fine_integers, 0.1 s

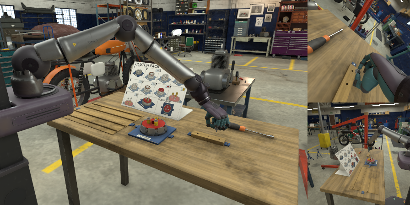R 578 -470 55, 1 -3 -100, 11 -99 3, 7, tips 17 31 107, 18 61 109, 7 44 66, -10 42 59, -21 41 54. Base. Camera -244 -780 489, 73 59 -34, 63 -78 0
57794,-47048,5547,31117,1641,106,671,1741,3078,10659,1828,6115,10876,673,4383,6613,-1000,4160,5895,-2135,4051,5354,0,0,0

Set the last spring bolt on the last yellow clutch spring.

56006,-40416,7640,31116,1636,87,319,1728,3230,10526,1891,5707,10699,674,4382,6622,-1009,4158,5892,-2169,4062,5300,9,-8,1
